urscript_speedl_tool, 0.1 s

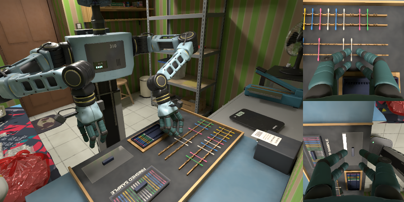R -206 347 455, 0 100 0, -68 0 73, 26, tips 19 -21 131, 19 21 131, -19 21 131, -19 -21 131. L 83 428 589, 32 89 -34, -73 0 -69, 9, tips 19 13 131, 19 -12 131, -19 -13 131, -19 13 131. Base. Camera 492, -2 43 90, 100 4 0

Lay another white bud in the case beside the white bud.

speedl(in_tool([0.000, 0.000, 0.000, 0.00, 0.00, 0.00]), a=5) # right
rq_move(195) # right
set_thumb([0.000, 0.000, 0.000]) # right
set_index([0.000, 0.000, 0.000]) # right
set_middle([0.000, 0.000, 0.000]) # right
set_ring([0.000, 0.000, 0.000]) # right
speedl(in_tool([-0.004, -0.003, 0.027, 0.02, 0.04, 0.01]), a=5) # left
rq_move(234) # left
set_thumb([0.000, 0.000, 0.000]) # left
set_index([0.000, 0.000, 0.000]) # left
set_middle([0.000, 0.000, 0.000]) # left
set_ring([0.000, 0.000, 0.000]) # left
set_base([0.000, 0.000, 0.00])
